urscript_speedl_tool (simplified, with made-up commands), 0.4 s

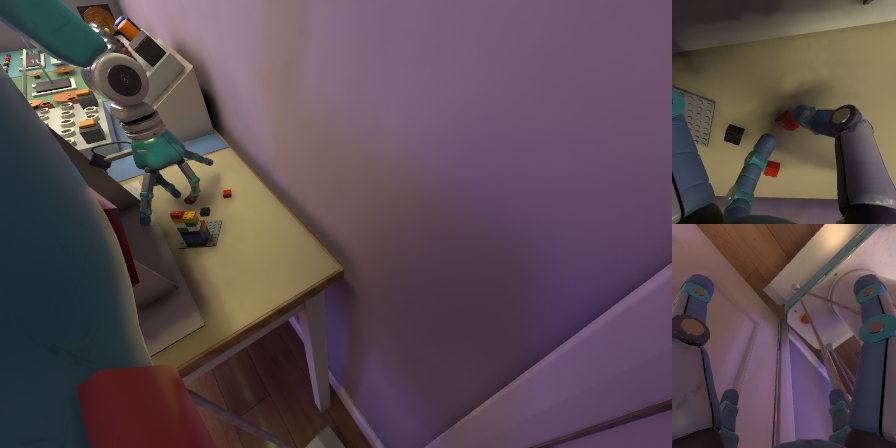R 185 517 -212, -1 100 -1, -68 0 73, 126, tips 0 -73 123, 72 0 123, 0 72 123, -72 0 123. L -302 361 448, 12 99 -4, -95 12 27, 23, tips 0 18 123, 96 0 108, 0 -18 123, -96 0 108. Base. Head 47 45. Camera 1188, 0 71 71, 100 0 0

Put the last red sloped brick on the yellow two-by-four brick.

right: speedl(in_tool([0.000, 0.000, 0.000, 0.00, 0.00, 0.00]), a=5)
right: rq_move(0)
right: set_thumb([0.000, 0.000, 0.000])
right: set_index([0.000, 0.000, 0.000])
right: set_middle([0.000, 0.000, 0.000])
right: set_ring([0.000, 0.000, 0.000])
left: speedl(in_tool([0.002, 0.002, 0.021, 0.00, 0.01, -0.02]), a=5)
left: rq_move(208)
left: set_thumb([0.000, 0.000, 0.000])
left: set_index([0.000, 0.000, 0.000])
left: set_middle([0.000, 0.000, 0.000])
left: set_ring([0.000, 0.000, 0.000])
set_base([0.000, 0.000, 0.000])
set_head([0.00, 0.00])
